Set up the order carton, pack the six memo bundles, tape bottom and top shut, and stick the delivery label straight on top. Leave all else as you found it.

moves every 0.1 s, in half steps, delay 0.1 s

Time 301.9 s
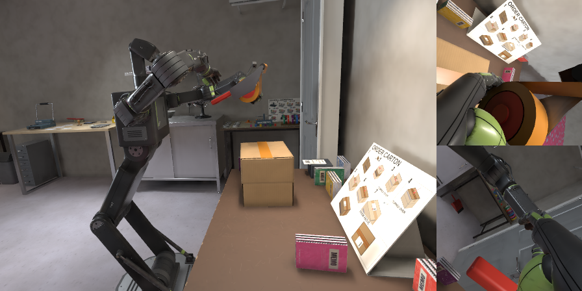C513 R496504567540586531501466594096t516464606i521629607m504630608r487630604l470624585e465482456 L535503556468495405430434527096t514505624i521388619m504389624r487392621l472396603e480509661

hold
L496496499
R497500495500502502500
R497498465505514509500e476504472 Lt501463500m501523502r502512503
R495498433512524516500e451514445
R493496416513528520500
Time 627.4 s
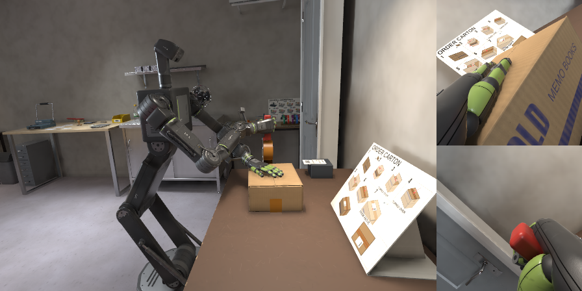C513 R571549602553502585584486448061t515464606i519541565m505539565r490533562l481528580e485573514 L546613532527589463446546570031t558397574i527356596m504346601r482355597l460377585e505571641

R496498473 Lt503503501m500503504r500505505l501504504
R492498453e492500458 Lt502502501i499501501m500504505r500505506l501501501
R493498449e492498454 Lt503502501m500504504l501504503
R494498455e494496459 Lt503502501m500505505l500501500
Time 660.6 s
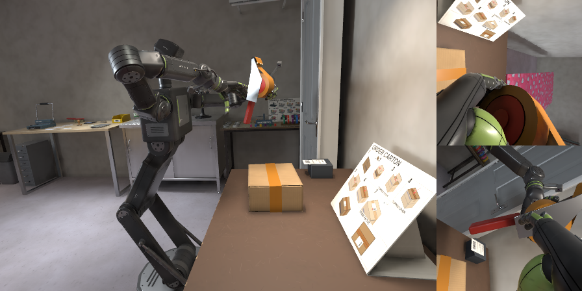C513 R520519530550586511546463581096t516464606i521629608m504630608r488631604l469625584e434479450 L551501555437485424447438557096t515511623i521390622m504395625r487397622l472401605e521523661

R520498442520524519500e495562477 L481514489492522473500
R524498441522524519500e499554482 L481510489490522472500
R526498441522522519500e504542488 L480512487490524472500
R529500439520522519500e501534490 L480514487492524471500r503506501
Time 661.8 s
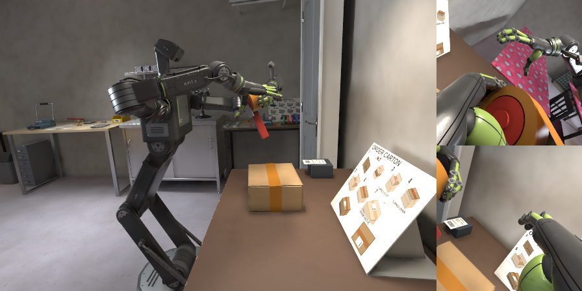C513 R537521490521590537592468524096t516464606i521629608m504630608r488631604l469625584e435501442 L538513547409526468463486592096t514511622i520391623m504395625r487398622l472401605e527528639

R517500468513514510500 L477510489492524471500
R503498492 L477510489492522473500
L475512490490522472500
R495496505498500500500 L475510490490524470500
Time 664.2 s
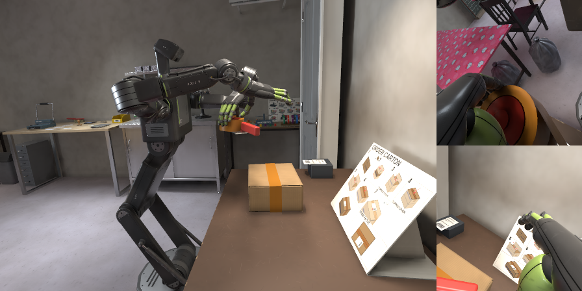C513 R541521482518588544596475512096t516464606i521629608m504630608r488631604l469625584e437500442 L511536532495600502570502571096t516512623i521391623m505395626r487398623l472401605e527522613

hold
hold
hold
hold
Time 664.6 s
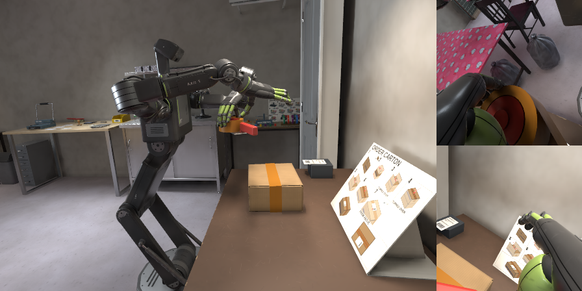C513 R541521482518588544596475512096t516464606i521629608m504630608r488631604l469625584e437500442 L511537532500600500573500568096t515512623i521391623m505395626r488398623l472401605e527522613

R497496506 L497496504
hold
L499496506
R497498504
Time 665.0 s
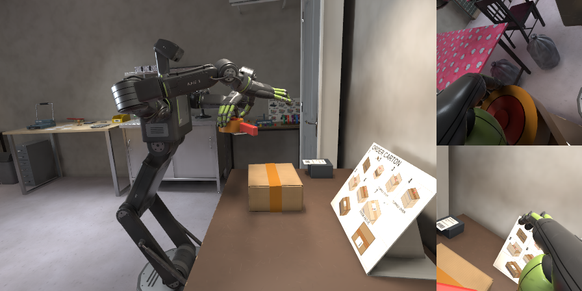C513 R541521482518588544596475512096t516464606i521629608m504630608r488631604l469625584e437500442 L511537532500600500573500569096t516513622i521391623m505395626r488398623l472401605e527522613

hold
hold
B502498498
B507491490
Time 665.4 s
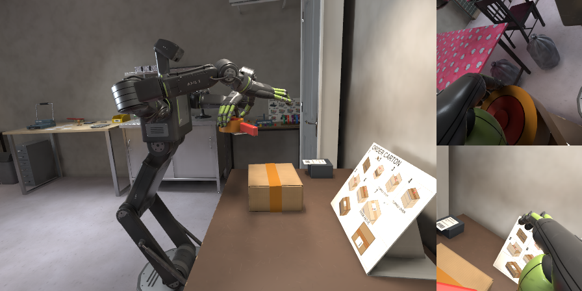C513 R541521483518588544596475512096t516464606i521629608m504630608r488631604l469625584e437500442 L511537532500600500573500568096t515512623i521391623m505395626r488398623l472401605e527522614

Lt496466502i498533506m501519500r502506501 B514481479
B521470469
B527462461
L500498488 B532455454
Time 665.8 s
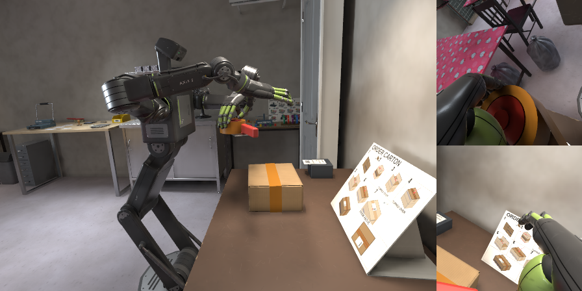C513 R539520465521588542597475505096t516464606i521629608m504630608r488631604l469625584e434500434 L512537517500600500578500563096t516513622i521391623m505395626r488398623l472401605e533522599

B534451448
B536448446
B536448446
B534450448
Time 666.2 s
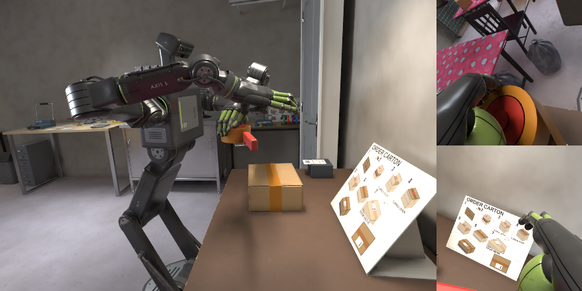C513 R531521423527588539596475490096t516464606i521629608m504630608r488631604l469625584e422500411 L513537479500600500587500550096t514511622i521391623m505396626r488398623l472401605e546522559

B531455452
B527461459
B522469467
B516479477
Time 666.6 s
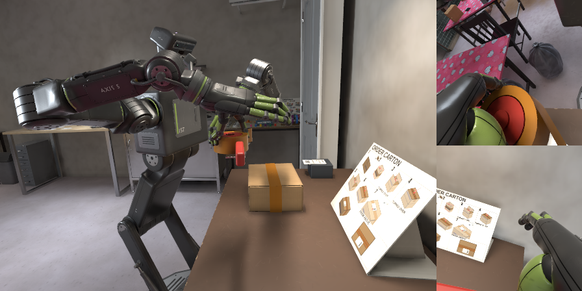C513 R518521389533588535594475476096t516464606i521629608m504630608r488631604l469625584e407500392 L507537446500600501593500538096t514513622i521391623m505395626r488398623l472401605e552522521

Lt499466502m500519500 B509489488
hold
hold
hold
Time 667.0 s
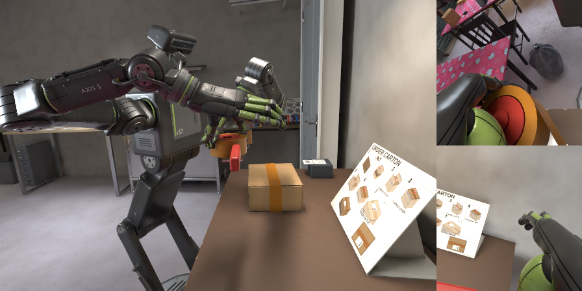C513 R515521383534588533593475473096t516464606i521629608m504630608r488631604l469625584e403500386 L506537440500600500594500535096t515511623i521391623m504395626r488398623l472401605e553522509

R498500498 Lt498468502i498534506m501519500
hold
hold
hold
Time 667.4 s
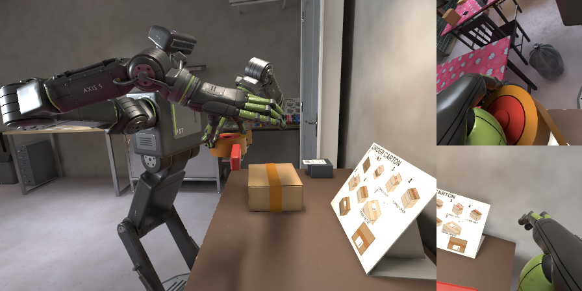C513 R515521382534588533593475473096t516464606i521629608m504630608r488631604l469625584e403500386 L506537440500600500594500535096t516512623i521391623m504395626r488398623l472401605e553522508

hold
hold
hold
L505540495t496466502
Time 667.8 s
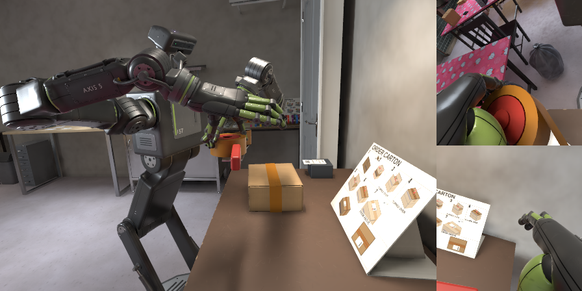C513 R515521383534588533593475473096t516464606i521629608m504630608r488631604l469625584e403500386 L506537440500600500594500535096t517513623i521391623m504395626r488398623l472401605e553522509

L510584487
L514598486
L514594486500500498500
L512594488
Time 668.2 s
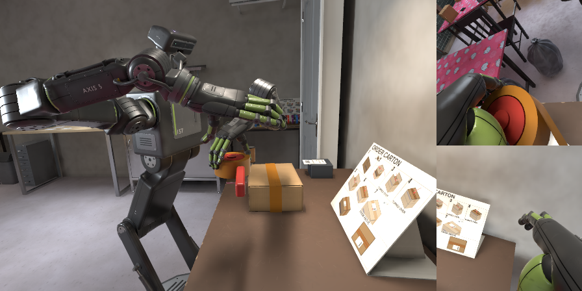C513 R515521382534588533593475473096t516464606i521629608m504630608r488631604l469625584e403500386 L508552438500600501594500535096t516512623i521391623m504396626r488398623l472401605e552531510

L510592489e490540503
L512592489
L512594489
L507594491
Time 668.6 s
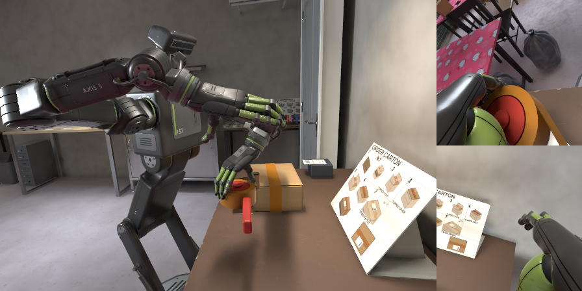C513 R515521383534588533593475473096t516464606i521629608m504630608r488631604l469625584e403500386 L511577434500600501594499535096t516513622i521391623m504395626r488398623l472401605e550541511

L505594495500502500500
L502596498
L500594500
L500584502e480530501
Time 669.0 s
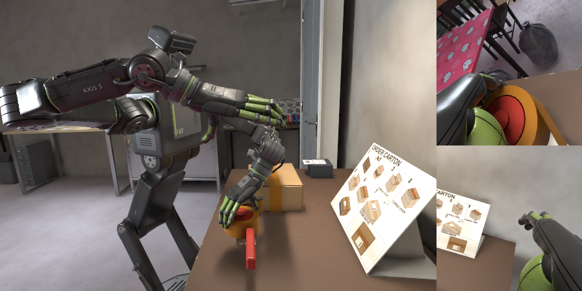C513 R515521382534588533593475473096t516464606i521629608m504630608r488631604l469625584e403500386 L512599432500600502594499534096t515512623i521391623m504396626r488398623l472401605e545551511

L499572504e482524500
L499550504e486518498
L500530502
L500518502
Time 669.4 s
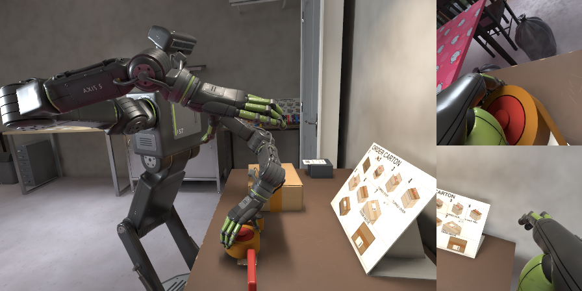C513 R515521383534588533593475473096t516464606i521629608m504630608r488631604l469625584e403500386 L512613432500600502594499534096t516513622i521391623m504395626r488398623l472401605e541557511

L499516504
L499508504
hold
L500502502
